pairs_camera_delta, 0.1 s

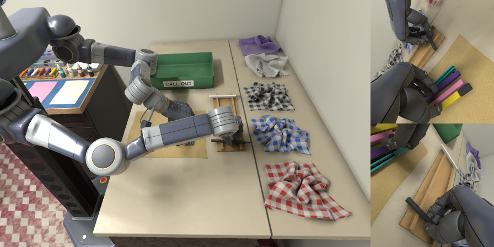R 156 60 808, 34 68 65, 5 -70 71, 4, tips 16 37 124, 21 56 126, 3 56 125, -12 51 122, -27 53 109. L -10 17 860, 10 50 86, -99 -2 12, 20, tips 15 -29 124, 21 -64 125, 4 -64 125, -13 -64 121, -27 -66 109. Base. Camera 641, -7 -72 -70

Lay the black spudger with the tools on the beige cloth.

R: position x=+0 y=-3 z=-3 rotation rx=+0.0 ry=+0.0 rz=+0.1 grip=-4 thumb thumb_x=+1 thumb_y=+13 thumb_z=-5 index index_x=+0 index_y=-9 index_z=-3 middle middle_x=+0 middle_y=-4 middle_z=-2 ring ring_x=+0 ring_y=+0 ring_z=+0 little little_x=+0 little_y=+0 little_z=+0 | L: position x=+0 y=-5 z=-3 grip=+6 thumb thumb_x=+0 thumb_y=+3 thumb_z=+0 index index_x=+0 index_y=-3 index_z=+0 middle middle_x=+0 middle_y=-4 middle_z=+0 ring ring_x=+0 ring_y=-4 ring_z=+0 little little_x=+0 little_y=-4 little_z=+0 | base forward=+0 left=+0 turn_left=+0.0
